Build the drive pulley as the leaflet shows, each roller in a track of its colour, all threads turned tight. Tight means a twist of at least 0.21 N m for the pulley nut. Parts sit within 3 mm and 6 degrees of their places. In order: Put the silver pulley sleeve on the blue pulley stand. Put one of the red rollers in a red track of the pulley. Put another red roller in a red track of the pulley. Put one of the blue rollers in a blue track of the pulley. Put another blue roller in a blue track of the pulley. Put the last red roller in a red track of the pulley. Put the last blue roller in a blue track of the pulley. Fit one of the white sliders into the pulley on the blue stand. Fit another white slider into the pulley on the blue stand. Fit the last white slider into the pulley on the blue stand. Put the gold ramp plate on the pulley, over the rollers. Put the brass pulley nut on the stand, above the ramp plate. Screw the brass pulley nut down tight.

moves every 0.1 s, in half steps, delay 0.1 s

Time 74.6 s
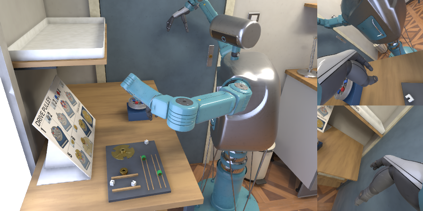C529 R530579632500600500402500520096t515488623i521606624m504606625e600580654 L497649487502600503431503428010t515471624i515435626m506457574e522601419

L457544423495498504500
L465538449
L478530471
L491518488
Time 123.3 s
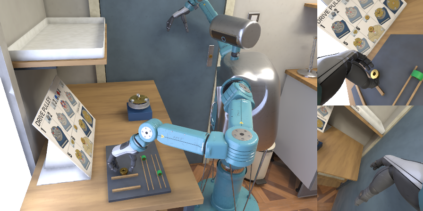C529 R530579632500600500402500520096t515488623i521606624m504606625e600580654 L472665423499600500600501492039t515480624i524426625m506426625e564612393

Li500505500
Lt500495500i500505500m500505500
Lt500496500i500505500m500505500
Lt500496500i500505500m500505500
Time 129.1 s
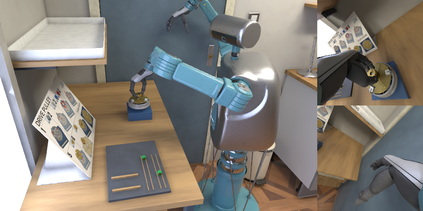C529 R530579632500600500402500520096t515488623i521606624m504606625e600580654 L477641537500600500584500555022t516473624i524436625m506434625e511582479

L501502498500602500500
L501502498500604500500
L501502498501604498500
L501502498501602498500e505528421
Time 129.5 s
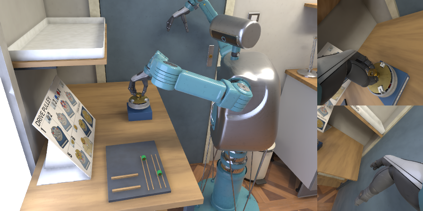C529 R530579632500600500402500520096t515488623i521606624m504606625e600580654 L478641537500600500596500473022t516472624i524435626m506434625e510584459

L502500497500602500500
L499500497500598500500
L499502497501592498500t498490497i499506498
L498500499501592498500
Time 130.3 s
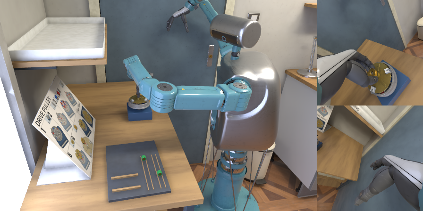C529 R530578632500600500402500520096t515488623i521606624m504606625e600579654 L478642536500600499496499400023t516472624i524435625m506434625e507602450

L499500502503552499500t500501500i500499500m500498500
L499500502500524500500t500502500i500498500m500498500
Lt500503500i500497500m500497500
L499500502498502499500t500503500m500498500
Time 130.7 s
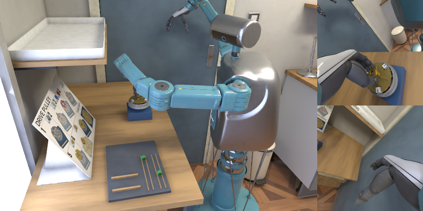C529 R530579632500600500402500520096t515488623i521606624m504606625e600580654 L477642536500600500455500411027t516474624i524432626m506431625e506606460

Li500497500
L502500501500500500500t499501500
Lt499501500
hold
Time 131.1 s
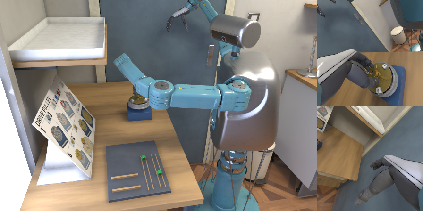C529 R530579632500600500402500520096t515488623i521606624m504606625e600580654 L478642536500600500454500411032t516477624i524429626m506430625e505605461

L498502499500476500500i500500499m501499500
L498502499497436501500e508488440
L499500497500410500500
L501498498502404501500
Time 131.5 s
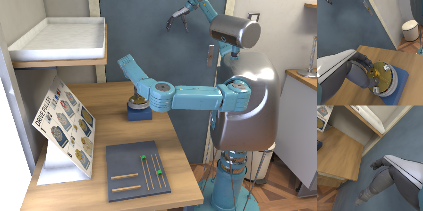C529 R530579632500600500402500520096t515488623i521606624m504606625e600580654 L477642536500600499483499401033t515477624i524429625m507429625e506605455

L502498501502406501500e518456455
L501500503501408498500
L502500501501408498500
L500500500501406498500
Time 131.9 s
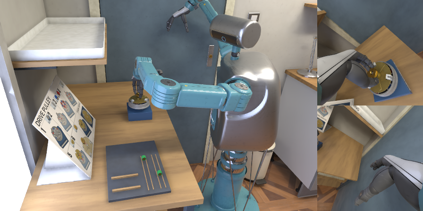C529 R530578632500600500402500520096t515488623i521606624m504606625e600580654 L477642536500600499542499409033t515477624i524429625m507429625e509596446

L500498500500402500500
L499498502500398500500e497460561
L499500502502396501500
L499500502501396503500
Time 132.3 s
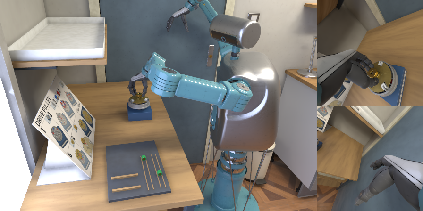C529 R530579632500600500402500520096t515488623i521606624m504606625e600580654 L477642536501600500595499468033t515477624i524429625m507429625e509588453

L500500500499396502500e498486598
L500500500498394499500
L500500500500394500500e508500597
L502502501500396500500e515496597
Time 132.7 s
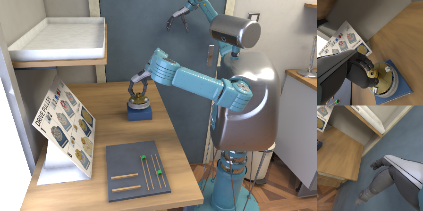C529 R530579632500600500402500520096t515488623i521606624m504606625e600580654 L477642536500600500590500544033t515477624i524429625m507429625e509585472

Re500500500 L502500501500398500500t500498500i500501500m500502500e526490594
L501498503500400500500t500495500i500504500m500505500e519518581
L499498502500408500500e517528573
L500504500498434499500t500496500i500504500m500505500e519516555
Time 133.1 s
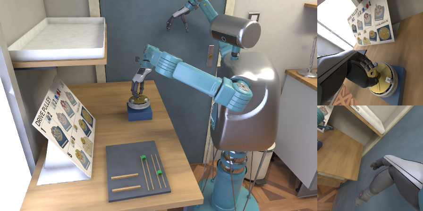C529 R530579632500600500402500520096t515488623i521606624m504606625e600580654 L477641536500600500544500590030t515475624i524430625m507430625e513586491

L498500499499468502500t500501500i500504500m500505500
L499500497500524500500i500504500m500505500e491498481
L498500499500574500500t501497499i499500500m500501499
L499500502502598501500t501490498i499500499m500501498e486462425
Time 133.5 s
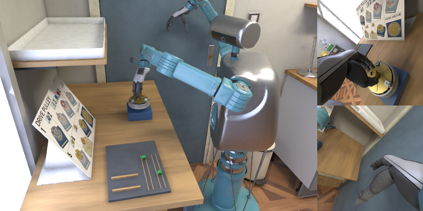C529 R530579632500600500402500520096t515488623i521606624m504606625e599580654 L477642536501600499531500595025t515476625i524435625m507436626e514588496

L500498500500602500500t501486497i499503499m499503498
L501500498501602498500t500487497
L498500499501602498500m500505498
L498498499500602500500
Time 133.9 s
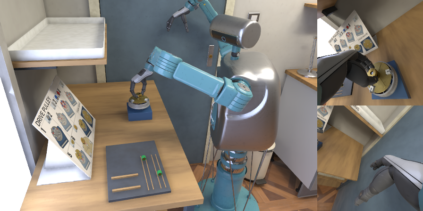C529 R530579633500600500402500520096t515488623i521606624m504606625e600580654 L478642536500600500583500556023t516472624i524434625m506435625e511581480

L498498499500602500500
L498500499501602498500t498489498e498518401
L498500499501604498500
L498498499501604498500e503530420
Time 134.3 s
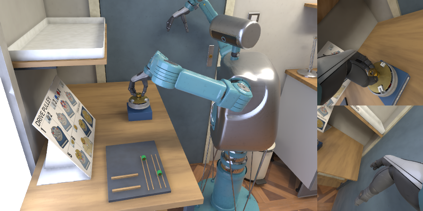C529 R530579632500600500402500520096t515488623i521606624m504606625e600580654 L478642536500600499597500474023t516472624i524434625m507434625e510583460

L498498499503602499500
L498500499503596499500
L498500499503592499500
L497498501500590500500
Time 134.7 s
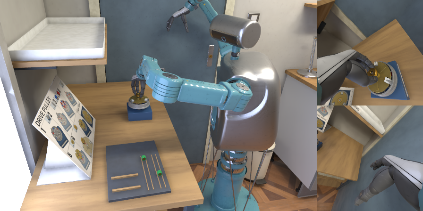C529 R530579632500600500402500520096t515488623i521606624m504606625e600580654 L478642536500600499555499416023t515472625i524434625m507434625e510591446

L497498501500592500500e485556521
L497498501500596500500t500495498i500503499m500504499
L497498501500600500500t500499500i500501500m500501500
L499500502502586501500t500501500i500499500m500499500
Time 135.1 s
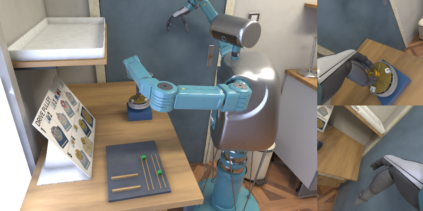C529 R530578632500600500402500520096t515488623i521606624m504606625e600579654 L477642536500600499498499400023t515472625i524434625m507434625e507602450

L502500501502556501500t499501500i500498500m500498500
L503500499500528500500t499501500i500497500m500497500
Lt499502500i500497500m500497500
Lt499503500
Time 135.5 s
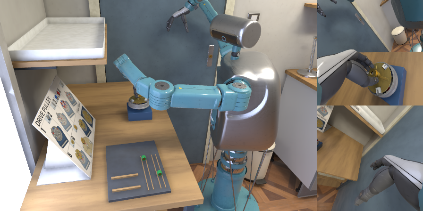C529 R530579632500600500402500520096t515488623i521606624m504606625e600579654 L478642536500600501455501411028t515475625i524432625m507432625e506605460

hold
Lm500499500
L498502499497480501500i500499500
L498502499497440501500e506486446
L498500499500410500500
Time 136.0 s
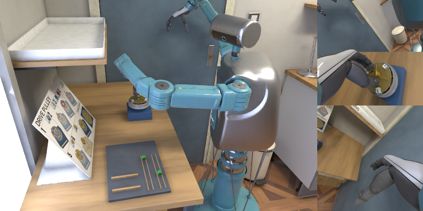C529 R530579632500600500402500520096t515488623i521606624m504606625e600580654 L477642536500600500459500409033t515477625i524430625m507429625e506605459

L501500498502404501500
L503498499502406501500
L502500501501408498500t500500499e515450474
L502500501501408498500
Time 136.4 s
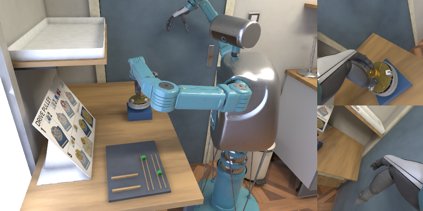C529 R530578632500600500402500520096t515488623i521606624m504606625e600580654 L477642536499600499525499403033t515478625i524429625m507429625e509599446

L500500500500404500500e502464520
L500500500500398500500
L499500502502396501500
L499498502502396501500
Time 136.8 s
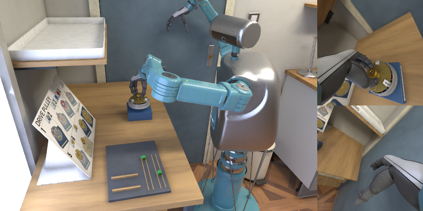C529 R530579632500600500402500520096t515488623i521606624m504606625e600580654 L478642536500600499582499443033t515477624i524429625m507429625e510590449

L499498502500396500500e497474589
L499500502500394500500
L500500500500394500500
L500502500498396499500e506506596
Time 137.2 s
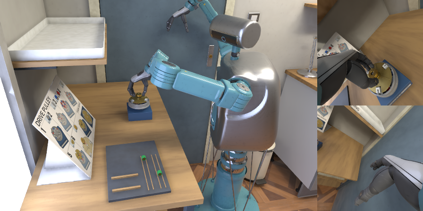C529 R530578632500600500402500520096t515488623i521606624m504606625e600580654 L477642536500600500599500516033t515477624i524429625m507429625e509586467

L500502500498396499500e516490598
Re500500500 L502502501498396499500t500499500i500502500m500502500e528480598
Re500498500 L501496503499400502500t500496500i500505500m500505500e522510585
L500498500499408502500
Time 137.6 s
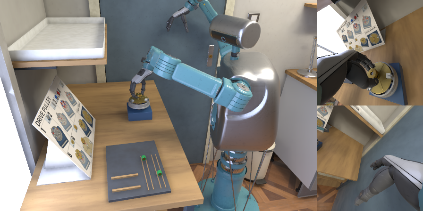C529 R530579632500600500402500520096t515488623i521606624m504606625e600580654 L477642536501600500559500580033t515477624i524429625m507430625e512584487

L501504498500434500500i500505500m500505500e513520552
L500502500500468500500t500502500i500505500m500505500
L500498500500524500500i500505500m500505500e492498482
L498498499500574500500t501498500i499501499m500501499
